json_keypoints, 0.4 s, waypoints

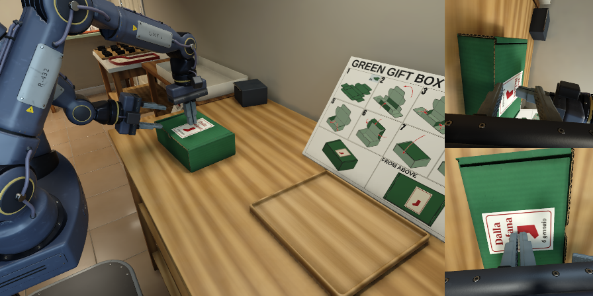R 531 -1 99, 3 0 -100, -100 -7 -3, 3. L 445 38 121, 92 7 -38, 38 2 93, 48. Base. Camera 232 -760 478, 40 76 -52, 87 -50 -6
{"right": {"points": [527.8, -0.9, 219.1, 543.0, 0.2, 99.5, 519.9, -1.5, 98.8]}, "left": {"points": [333.8, 29.6, 166.3, 457.5, 38.5, 152.6, 431.6, 36.8, 89.3]}, "base": [0.0, 0.0, 0.000]}

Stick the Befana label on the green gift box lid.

{"right": {"points": [528.8, -0.7, 222.5, 572.3, 2.9, 103.5, 490.9, -3.2, 101.5]}, "left": {"points": [350.1, 103.7, 195.2, 485.4, 113.6, 210.3, 436.6, 110.3, 89.8]}}
